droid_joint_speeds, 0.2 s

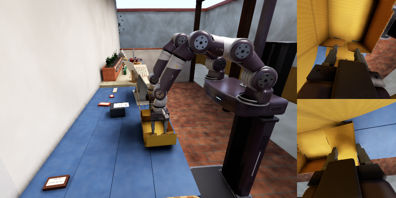R joints -8 44 23 84 1 26 5, 498 -129 872, 5 2 -100, 3 -100 -2, 60. L joints -10 44 22 86 0 27 -80, 482 116 872, 1 0 -100, -100 -2 -1, 54. Torso joints 749. Base. Camera 582 788 1344, -6 -92 -39, -100 7 -1

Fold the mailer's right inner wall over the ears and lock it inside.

[-0.13, -0.27, 0.38, 0.38, 0.21, -1.19, -0.08, 0.40, 0.00, 0.00, 0.00, 0.00, 0.00, 0.00, 0.01, 0.41, 0.000, 0.000, 0.000, 0.00]
